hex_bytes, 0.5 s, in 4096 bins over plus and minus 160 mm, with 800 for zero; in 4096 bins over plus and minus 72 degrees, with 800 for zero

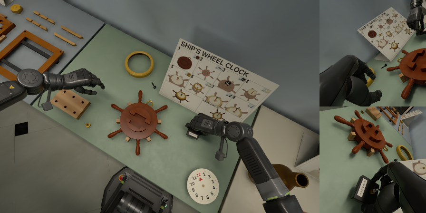R 201 729 138, -1 100 4, -88 -3 47, 35, tips 15 10 124, 16 76 125, 6 44 65, -9 41 58, -21 40 53. L -223 639 285, 42 91 5, -82 40 -42, 15, tips 15 -25 124, 16 -68 126, 6 -43 74, -9 -40 66, -21 -39 60. Base. Camera 788, 6 95 32, 100 -6 0

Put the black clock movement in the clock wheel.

A78CC36B07E881B7C1CB980080080080080080080080D7E17F781A7EC7FE8067F1800800800800800800D77800800800800800800800800800800800800800800800800800800
